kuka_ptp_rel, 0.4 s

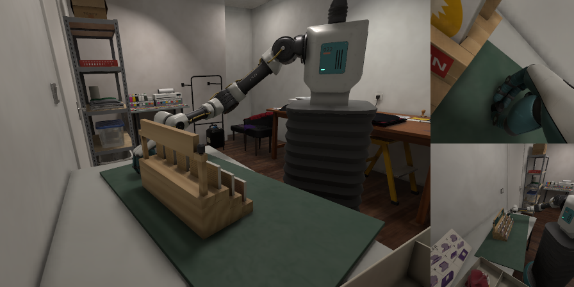R joints 5 51 69 43 -43 12, 430 -641 28, 3 -3 -100, 91 -41 4, 13, tips 15 32 124, 24 60 125, 6 59 126, -10 40 66, -22 39 60. Torso joints 438. Base. Camera 1049 -5 387, -85 -44 -29, -44 90 -4

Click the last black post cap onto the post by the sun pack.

PTP_REL {A1 -0.09, A2 0.27, A3 0.93, A4 -1.02, A5 -0.92, A6 0.88}
GRIP(0.0)
SET_thumb({thumb_x 1.8, thumb_y 13.5, thumb_z -6.0})
SET_index({index_x -1.6, index_y -4.2, index_z -2.4})
SET_middle({middle_x -0.9, middle_y -7.5, middle_z -3.7})
SET_ring({ring_x 0.1, ring_y 0.0, ring_z -3.1})
SET_little({little_x 0.8, little_y -0.1, little_z -2.0})
